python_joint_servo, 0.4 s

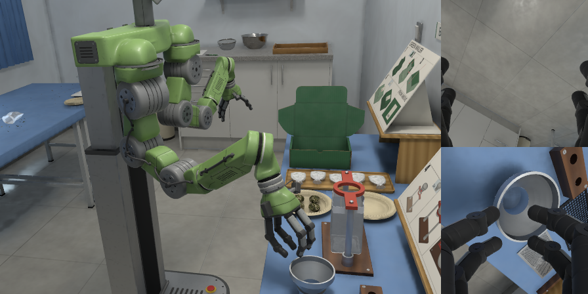R joints 28 -12 69 68 135 125 138, 524 -435 120, 37 -21 -91, 79 -45 42, 27, tips 18 -22 147, 18 21 146, -18 22 147, -18 -22 146. L joints 75 -29 85 71 128 137 85, 192 612 134, 9 33 -94, -84 -49 -25, 126, tips 18 74 147, 18 -74 147, -18 -74 147, -18 74 147. Torso joints 618. Base. Camera 551 -1264 706, -21 91 -37, 98 21 -5
right.servo_j([0.485, -0.206, 1.211, 1.186, 2.360, 2.185, 2.406])
right.gripper.move(0.027)
right.move_thumb(0.018, -0.022, 0.147)
right.move_index(0.018, 0.021, 0.146)
right.move_middle(-0.018, 0.022, 0.147)
right.move_ring(-0.018, -0.022, 0.146)
left.servo_j([1.314, -0.501, 1.483, 1.245, 2.243, 2.394, 1.483])
left.gripper.move(0.126)
left.move_thumb(0.018, 0.074, 0.147)
left.move_index(0.018, -0.074, 0.147)
left.move_middle(-0.018, -0.074, 0.147)
left.move_ring(-0.018, 0.074, 0.147)
torso.move(0.618)
base.move(0.000, 0.000, 0.000)

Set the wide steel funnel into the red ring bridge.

right.servo_j([0.485, -0.228, 1.100, 1.236, 2.435, 2.057, 2.482])
right.gripper.move(0.028)
right.move_index(0.018, 0.022, 0.146)
